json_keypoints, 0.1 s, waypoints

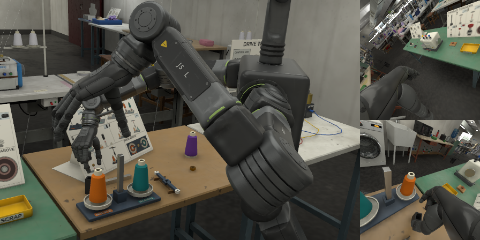R 530 -89 112, -27 5 -96, 21 98 -1, 33, tips 14 14 124, 15 80 125, 6 44 74, -10 40 66, -22 40 59. L 333 433 452, 0 -1 -100, -96 -29 1, 96, tips 15 12 123, 21 -106 124, 4 -106 125, -13 -107 122, -28 -104 102. Base. Camera 93 1070 711, 12 -94 -32, -99 -15 7
{"right": {"points": [562.7, -95.4, 226.9, 524.0, -115.0, 111.9, 535.3, -63.6, 111.5], "thumb": [14.3, 14.1, 123.9], "index": [14.9, 80.0, 125.4], "middle": [5.9, 43.5, 74.3], "ring": [-9.6, 40.1, 65.6], "little": [-21.7, 39.6, 59.0]}, "left": {"points": [333.1, 433.8, 572.0, 277.2, 415.8, 452.3, 388.1, 450.0, 451.6], "thumb": [15.0, 12.0, 123.1], "index": [21.1, -105.7, 124.2], "middle": [4.0, -106.2, 125.3], "ring": [-12.6, -106.9, 121.5], "little": [-28.1, -104.4, 102.2]}, "base": [0.0, 0.0, 0.000]}

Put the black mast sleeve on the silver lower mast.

{"right": {"points": [550.5, -89.3, 218.0, 544.1, -115.7, 98.2, 547.9, -63.7, 97.9], "thumb": [14.4, 14.2, 123.9], "index": [14.7, 80.4, 125.3], "middle": [5.8, 43.6, 73.6], "ring": [-9.7, 41.0, 65.0], "little": [-21.6, 39.6, 59.1]}, "left": {"points": [332.8, 433.9, 571.9, 277.0, 416.1, 452.3, 387.8, 450.3, 451.6]}, "base": [0.4, 0.1, 0.001]}
